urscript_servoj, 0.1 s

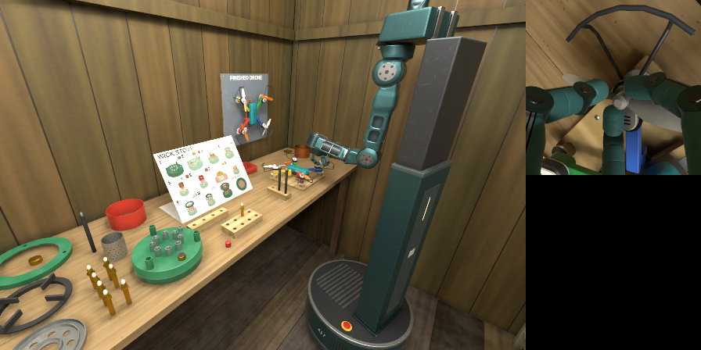R joints -21 -4 107 -69 -90 -104, 412 -60 873, 21 -44 -87, -38 78 -49, 16, tips 0 -14 151, 16 9 152, -14 8 150. Torso joints 722. Base. Camera -466 944 1352, 76 -51 -40, -56 -83 1
servoj([-0.3644, -0.0674, 1.8708, -1.2014, -1.5746, -1.8239])
rq_move(227)
set_thumb([0.000, -0.014, 0.151])
set_index([0.016, 0.009, 0.152])
set_middle([-0.014, 0.008, 0.150])
set_torso([0.722])
set_base([0.000, 0.000, 0.0000])

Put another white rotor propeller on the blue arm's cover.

servoj([-0.3641, -0.0664, 1.8667, -1.2010, -1.5732, -1.8218])
rq_move(201)
set_thumb([0.000, -0.020, 0.152])
set_index([0.020, 0.012, 0.153])
set_middle([-0.025, 0.014, 0.153])
set_base([0.000, 0.000, -0.0003])
